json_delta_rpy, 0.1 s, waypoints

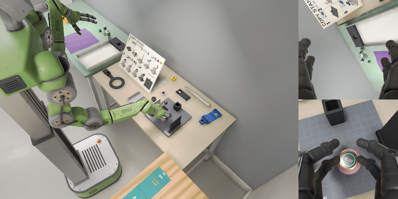R 606 -246 73, 65 -3 -76, -7 -100 -2, 29, tips 18 -22 146, 18 22 146, -18 24 147, -18 -24 147. L 386 445 440, 61 10 -79, -76 38 -53, 126, tips 18 74 147, 18 -74 147, -18 -74 147, -18 74 147. Base. Camera 113 -837 1203, 32 53 -79, 86 -52 0

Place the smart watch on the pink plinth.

{"right": {"position": {"x": -0.5, "y": -0.1, "z": -0.9}, "rotation": {"roll": -0.4, "pitch": 0.0, "yaw": 0.0}, "grip": 0.39, "thumb": {"thumb_x": 0.0, "thumb_y": -13.3, "thumb_z": 0.0}, "index": {"index_x": 0.0, "index_y": 13.3, "index_z": 0.0}, "middle": {"middle_x": 0.0, "middle_y": -3.0, "middle_z": -3.0}, "ring": {"ring_x": 0.0, "ring_y": 1.9, "ring_z": -3.0}}, "left": {"position": {"x": 0.1, "y": -0.1, "z": 0.0}}}
